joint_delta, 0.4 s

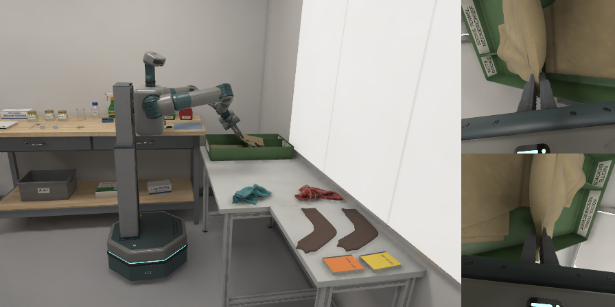R joints 104 0 -119 94 63 -66 18, 694 85 924, 59 -1 -80, 80 -3 59, 8. L joints 90 52 -101 114 51 -65 -19, 699 279 922, 59 -2 -81, -81 3 -59, 8. Torso joints 684. Base. Camera 130 -2110 1536, 21 93 -31, 98 -20 4

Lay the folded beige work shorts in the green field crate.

R497490491560478471570497 L480528492569456482545497 B500500500
